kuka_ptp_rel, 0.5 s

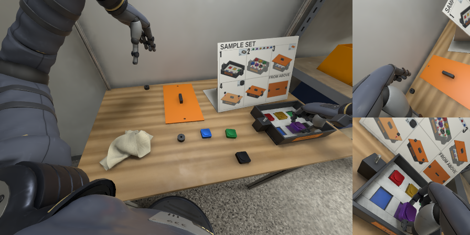R joints 105 70 -105 102 87 -51 1, 570 -342 47, 8 -11 -99, 86 51 1, 21, tips 15 21 124, 15 71 125, 7 44 63, -10 42 56, -22 42 51. L joints 103 58 -59 108 81 -104 46, 494 278 266, 0 0 -100, -100 0 0, 96, tips 15 12 123, 21 -106 124, 4 -106 125, -13 -107 122, -28 -104 102. Torso joints 566. Base. Head 20 49. Camera 124 27 425, 62 23 -75, 34 -94 0

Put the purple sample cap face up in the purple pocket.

R: PTP_REL {A1 1.10, A2 -4.32, A3 -3.13, A4 -6.99, A5 9.67, A6 -2.97, A7 -5.30}
R: GRIP(6.4)
L: PTP_REL {A1 0.13, A2 -0.09, A3 0.04, A4 -0.04, A5 0.05, A6 -0.14, A7 0.04}
